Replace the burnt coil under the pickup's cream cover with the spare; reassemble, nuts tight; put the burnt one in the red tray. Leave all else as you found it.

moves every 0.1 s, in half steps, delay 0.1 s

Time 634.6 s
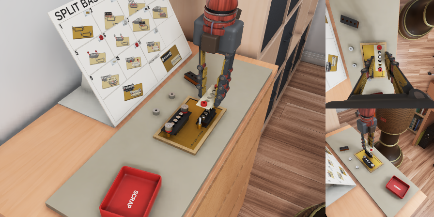C539 R530614415500600500586500449032e600466408

R554496583
R551496580
R539502561
R524510540
R514524518
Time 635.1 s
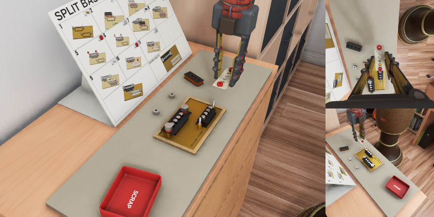C539 R541615433500600499586500449032e605464417

R505534505
R502542501
R502542501
R504532501
R501518502
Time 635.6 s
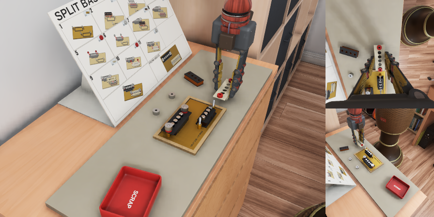C539 R542626434501600500586500449032e600470419

R504508501
hold
hold
hold
hold
R501496502499500502512
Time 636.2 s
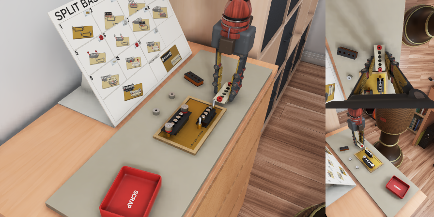C539 R542628434500600500586500449032e599472419

hold
Re481500503
hold
hold
hold
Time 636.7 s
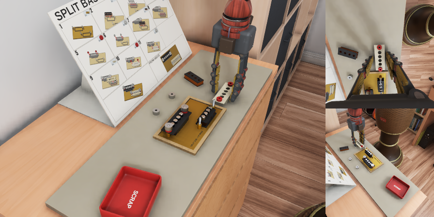C539 R542628434499600500586501449044e599471420

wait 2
R502492501
R502484501
R502472501
R502462501
R502456501
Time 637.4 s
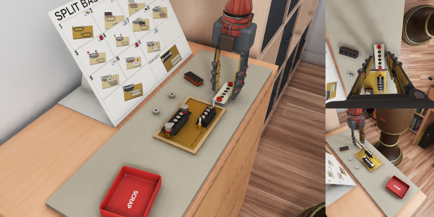C539 R542625434499600500586501449044e600469419

R502456499501500498491
R493466488
R483478471
R471492446
R458500426
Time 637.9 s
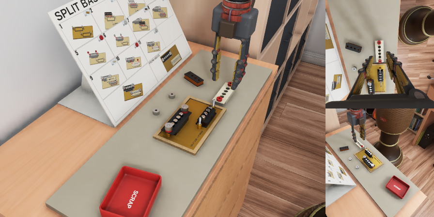C539 R540616431500600500586500449041e603464416

R454504419
R455502421498502501500
R467502439
R480500461
R492498483
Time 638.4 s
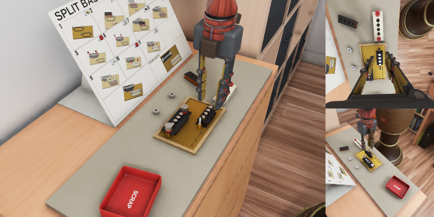C539 R528618410500600500586500448035e596469405

hold
hold
R501502502
R502508501500498500500
R502518501
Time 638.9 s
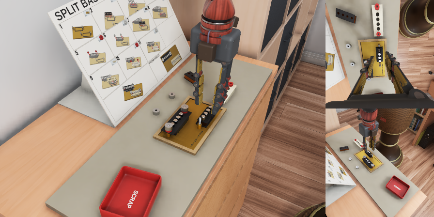C539 R527618409500600500586500448035e596469405

R502524501
R504526501
R504522501499500502482
R504516501
R504510501
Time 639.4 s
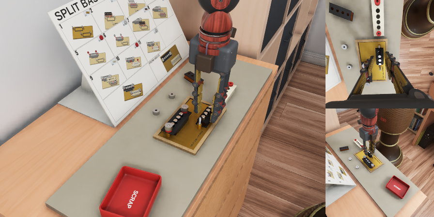C539 R526625409500600500586500449035e593473405

hold
R501498502
hold
hold
hold
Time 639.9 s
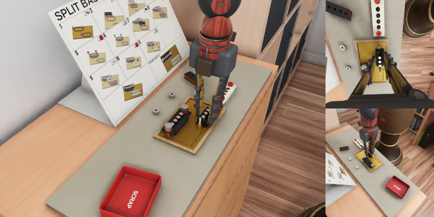C539 R527626409500600500586500449024e592475405

hold
R502490501500500500490
R502484501
R502472501
R504462501
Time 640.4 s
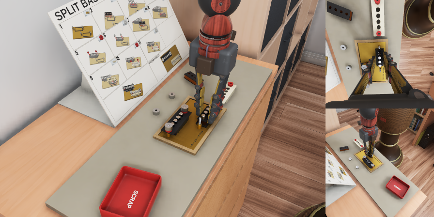C539 R526625409500600500586500449023e593473405

R504454501
R503454503500498500500
R503464518500484500500
R505476535500468500500
R508486562500446500500
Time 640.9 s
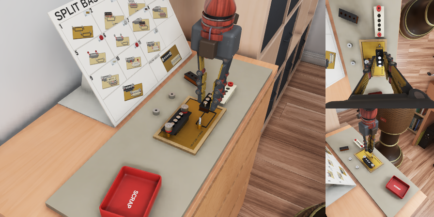C539 R527615410499600500589501454023e597468406

R512492586500428500500
R515496597500420500500
R517498598500418500500
R515496597502418501500
R515496597502422501500
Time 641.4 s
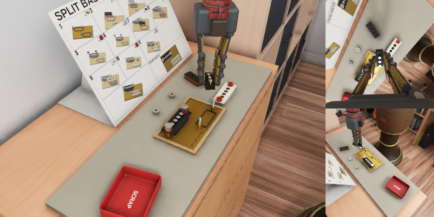C539 R530614432500600499599500516023e599467417

R515496597502436501500
R514498593500454500500
R511504572500476500500
R508516546
R504532522
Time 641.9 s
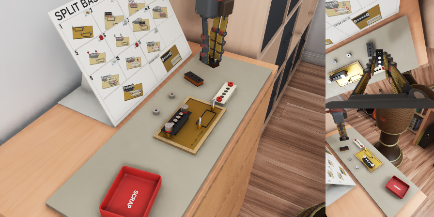C539 R533615458500600498578501562023e600471431

R503542505
R502540499
R502528501
R504512501
hold
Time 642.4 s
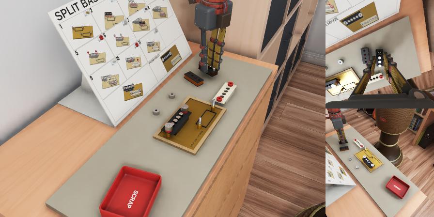C539 R533625459501600499579500562023e596476433

hold
hold
R502502499
R502506499
R502508499
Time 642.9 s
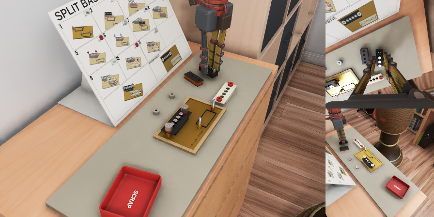C539 R533626459500600499579500562023e596476433

R502506501
hold
hold
R502498501
hold
R502498501500500500512
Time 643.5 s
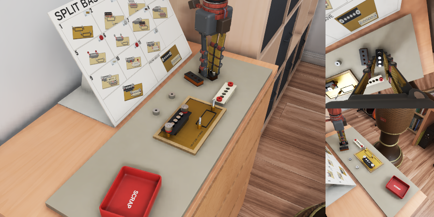C539 R533628459500600499579500562023e596478433

hold
hold
hold
hold
hold
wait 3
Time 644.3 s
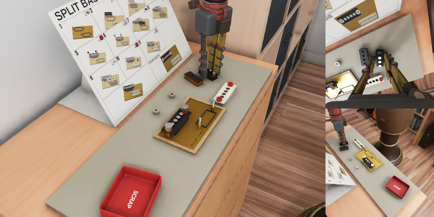C539 R533628459500600499579500562031e595478433

hold
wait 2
R502490501
R502482501
R502468501
R504462499500504500485
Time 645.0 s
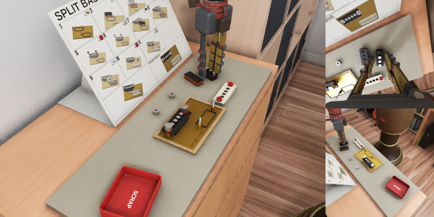C539 R533626459500600499579500562035e596477433

R505466495500524500500
R509478490500546500500
R513490483500556500500
R517502476500552500500
R517506478500532500500
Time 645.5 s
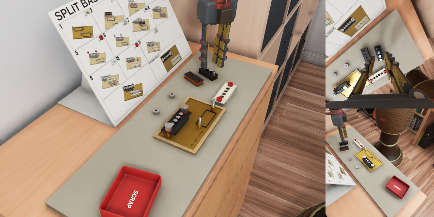C539 R535620456500600499595500532026e600472430

R510502486500512500500
R506500493
hold
hold
hold
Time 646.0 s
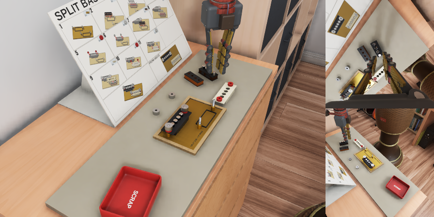C539 R537622453500600499597500523020e600471429

R504504501
R504512501500500500488
R504514501
R501512502
R502506501
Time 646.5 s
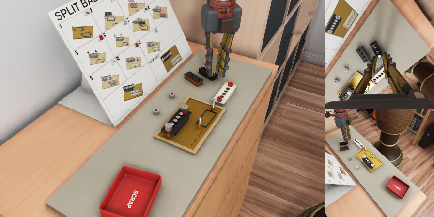C539 R537624453500600499597500523017e599473430

R502500501
R502496501500500500497
hold
hold
hold
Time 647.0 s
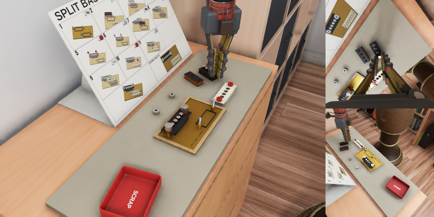C539 R537625453501600499597500523008e598474430

R502490501
R502480501
R502466501
R500458500
R487460503
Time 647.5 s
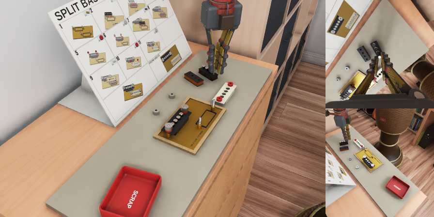C539 R537619453500600500597500523008e600470429

R470470504
R443488505500500500500
R426502507
R436512505
R458514503
